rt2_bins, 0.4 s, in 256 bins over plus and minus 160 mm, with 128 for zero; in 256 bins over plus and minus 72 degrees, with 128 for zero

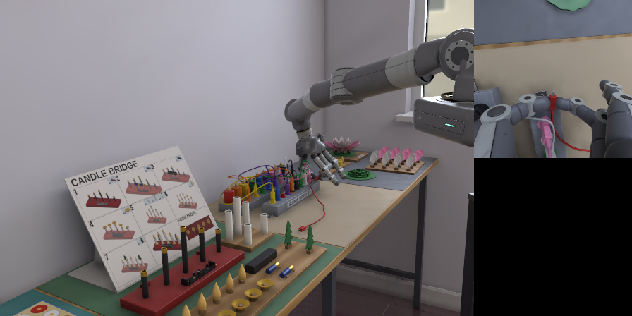R 187 -700 41, -28 5 -96, -56 81 20, 7, tips 0 -17 157, 30 94 177, 0 14 159, -30 102 174. Base. Camera 801 1037 570, -16 -96 -23, -98 18 -4

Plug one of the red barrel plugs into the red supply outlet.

0 128 127 113 123 136 130 255 128 128 128 128 128 128 128 128 128 128 128 128 128 128 128
